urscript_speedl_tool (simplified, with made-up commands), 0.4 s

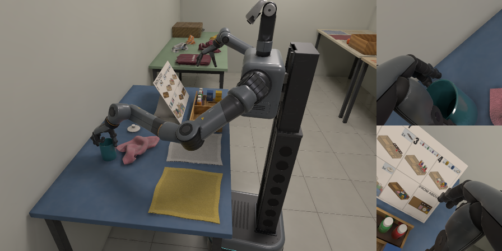R 120 524 1629, 0 100 0, -97 0 23, 96, tips 17 -13 122, 29 106 123, 6 107 125, -18 107 121. L -399 703 989, 0 100 1, 98 0 -20, 76, tips 17 -2 124, 29 -102 125, 6 -88 125, -13 -40 67. Base. Camera 789, 0 52 85, 100 1 0

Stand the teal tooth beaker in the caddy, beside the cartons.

right: speedl(in_tool([0.000, 0.000, 0.000, 0.00, 0.00, 0.00]), a=5)
right: rq_move(0)
right: set_thumb([0.000, 0.000, 0.000])
right: set_index([0.000, 0.000, 0.000])
right: set_middle([0.000, 0.000, 0.000])
right: set_ring([0.000, 0.000, 0.000])
left: speedl(in_tool([0.000, 0.000, 0.000, 0.00, 0.00, 0.00]), a=5)
left: rq_move(132)
left: set_thumb([0.003, -0.053, -0.002])
left: set_index([-0.003, 0.028, 0.006])
left: set_middle([0.000, 0.026, -0.005])
left: set_ring([0.000, 0.001, -0.008])
set_base([0.000, 0.000, 0.000])
